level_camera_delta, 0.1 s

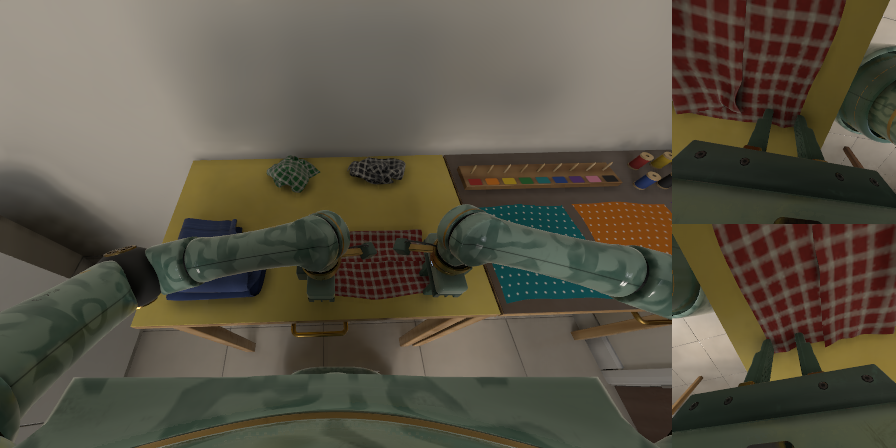R 200 533 185, 0 100 0, 0 0 100, 31. L -26 533 177, 0 100 0, 0 0 -100, 31. Base. Head 0 58. Camera 1306, 0 85 53, 100 0 0

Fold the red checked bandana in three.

R500503502500500500495 L499504502500500500495 B500500500
